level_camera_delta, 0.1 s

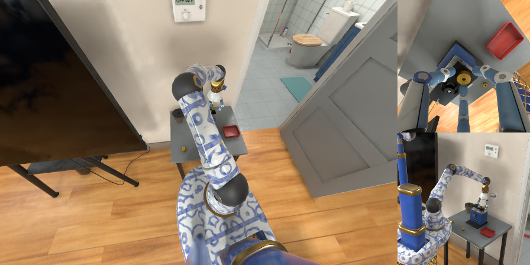R 96 634 616, 0 100 0, 30 0 -96, 38, tips 0 -27 146, 24 14 146, -24 13 146. Base. Camera 1477, 0 83 56, 100 0 0

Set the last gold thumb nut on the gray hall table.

R500500500500557500494t500504500i496498500m503499500 B500500500
